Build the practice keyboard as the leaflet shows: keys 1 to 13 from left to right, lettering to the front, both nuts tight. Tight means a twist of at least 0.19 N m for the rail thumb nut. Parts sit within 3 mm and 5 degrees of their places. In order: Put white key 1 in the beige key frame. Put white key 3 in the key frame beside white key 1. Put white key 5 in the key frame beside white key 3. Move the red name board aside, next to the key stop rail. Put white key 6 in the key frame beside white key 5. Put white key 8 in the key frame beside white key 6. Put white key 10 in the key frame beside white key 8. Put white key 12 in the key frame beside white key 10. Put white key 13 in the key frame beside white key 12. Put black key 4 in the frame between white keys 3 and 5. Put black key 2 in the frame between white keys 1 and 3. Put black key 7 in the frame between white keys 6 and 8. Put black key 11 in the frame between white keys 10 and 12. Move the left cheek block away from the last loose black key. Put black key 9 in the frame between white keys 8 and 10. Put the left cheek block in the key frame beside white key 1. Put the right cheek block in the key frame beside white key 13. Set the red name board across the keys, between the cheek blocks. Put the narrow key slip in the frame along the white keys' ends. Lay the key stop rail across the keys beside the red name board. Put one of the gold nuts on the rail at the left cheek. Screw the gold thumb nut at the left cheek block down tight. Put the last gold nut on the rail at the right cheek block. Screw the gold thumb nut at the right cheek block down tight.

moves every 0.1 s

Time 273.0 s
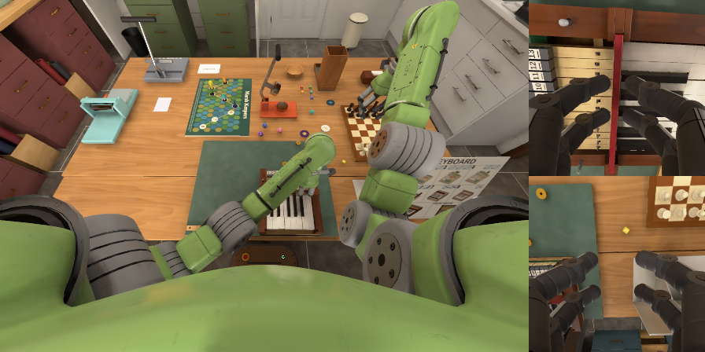C563 R590613368500600500600500500034t518475647i518525647m482525647r482475647e565572298 L534661315499600496502496400012t518515647i518486646m482486647r482514646e476611268 E500563

B476500500
L499498496500500500500 B460500500
B449500500
B446501500
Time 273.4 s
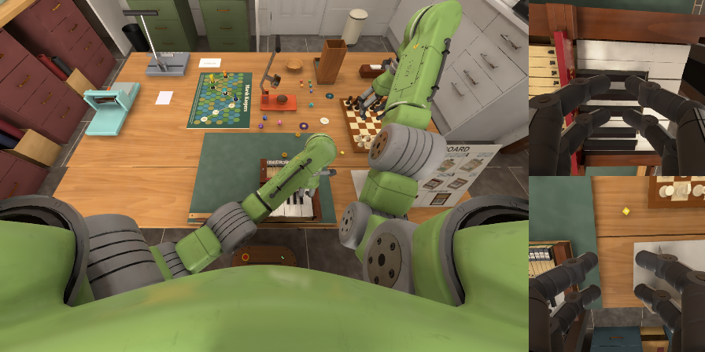C564 R590613367500600500600500500034t518475647i518525647m482525647r482475647e565572298 L534661313499600495502495400012t518514647i518486646m482486647r482514646e476611269 E500563

B451500500
B463500500
B480500500
hold
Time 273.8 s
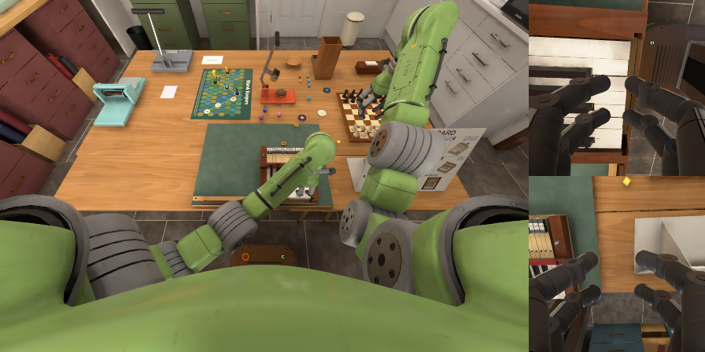C563 R590612370500600501600500500034t518475647i518525647m482525647r482475647e565572302 L534660317499600496502496400012t518515647i518486646m482486647r482514646e477611272 E500563

hold
hold
hold
hold
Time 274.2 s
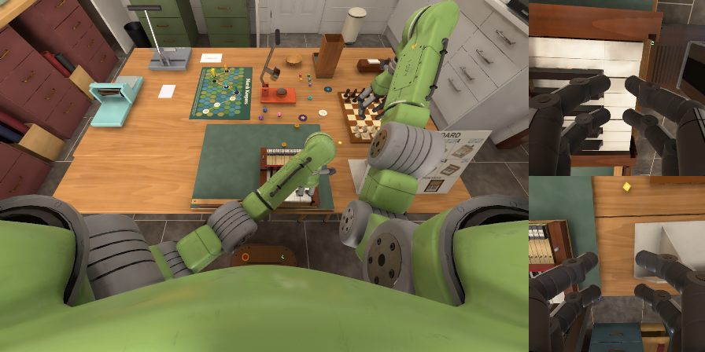C564 R590614367500600500600500500034t518475647i518525647m482525647r482475647e565572296 L534661314499600495502495400012t518514647i518486646m482486647r482514646e476611266 E500563

hold
hold
hold
hold
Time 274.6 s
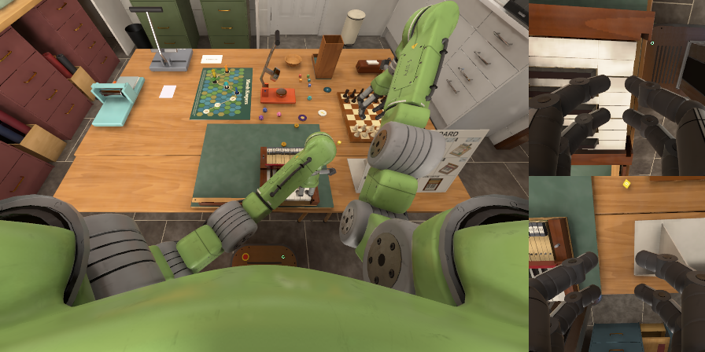C563 R590613368500600500600500500034t518475647i518525647m482525647r482475647e565572298 L534661315499600495502495400012t518515647i518486646m482486647r482514646e476611268 E500563

hold
L495491498
L489484496
L476487495
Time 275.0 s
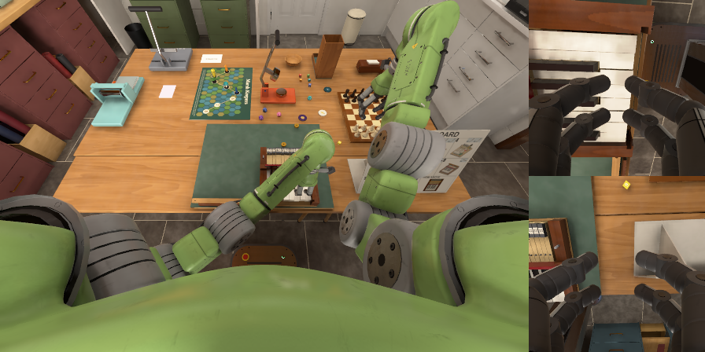C563 R590613368500600500600500500034t518475647i518525647m482525647r482475647e565572297 L531657314500600496502496400012t518515647i518486646m482486647r482514646e475610267 E500563

L463497494501500500500
L454505494
L449509494501501500500t500501500i500498500m500498500r500502500
L448511493
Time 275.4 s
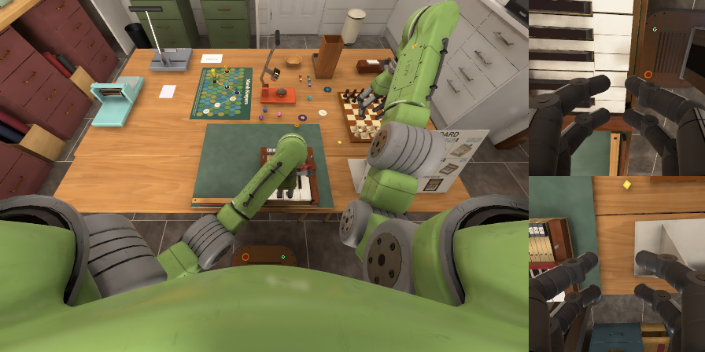C563 R590613368500600500600500500034t518475647i518525647m482525647r482475647e565572298 L515658313501600497501497400013t518515647i518486646m482486647r482514646e463613259 E500563

L448511492
L448510492t500501500
L448510493501501501500
L448511493
